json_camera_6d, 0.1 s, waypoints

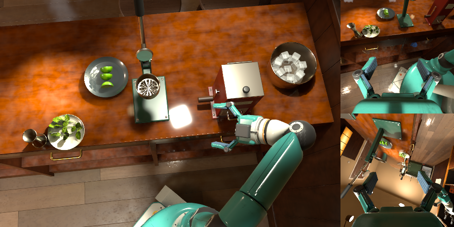R 124 33 879, -77 -8 64, -3 100 9, 96. L -240 336 824, 16 -60 78, 98 15 -10, 96. Camera 2132, 2 -28 -96
{"right": {"position": [0.124, 0.033, 0.879], "rotation": [0.640, -0.050, 0.767, -0.031, 0.995, 0.091], "gripper": 0.096}, "left": {"position": [-0.240, 0.336, 0.824], "rotation": [0.058, -0.788, -0.613, 0.985, 0.146, -0.095], "gripper": 0.096}}

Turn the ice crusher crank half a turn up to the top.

{"right": {"position": [0.124, 0.033, 0.879], "rotation": [0.640, -0.050, 0.767, -0.031, 0.995, 0.091], "gripper": 0.096}, "left": {"position": [-0.240, 0.336, 0.824], "rotation": [0.058, -0.788, -0.613, 0.985, 0.146, -0.095], "gripper": 0.096}}
